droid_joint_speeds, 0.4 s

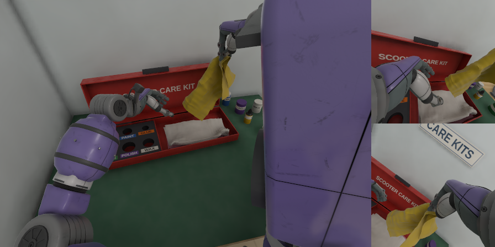R joints 160 53 -72 112 -110 104 -116, 524 -224 322, 33 -9 -94, 91 -23 34, 0, tips 11 51 118, 20 40 121, 2 59 125, -13 47 122. L joints 119 29 -63 86 95 -53 49, 604 -69 157, -29 -73 -62, -93 36 0, 68, tips 15 -5 124, 21 -88 125, 4 -88 125, -12 -88 122. Torso joints 243. Base. Camera 162 196 550, 58 -45 -68, -61 -79 0

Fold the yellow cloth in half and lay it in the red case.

[0.00, 0.00, 0.00, 0.00, 0.00, 0.00, 0.00, 1.00, 0.000, 0.000, 0.000, 0.000, 0.000, 0.000, 0.000, 0.000, 0.000, 0.000, 0.000, 0.000, 0.13, -0.24, 0.01, -0.41, 0.20, -0.28, -0.26, 0.19, 0.000, 0.013, 0.000, -0.001, -0.010, 0.000, 0.000, -0.013, 0.001, 0.000, -0.012, 0.000, 0.000, 0.000, 0.000, 0.000]
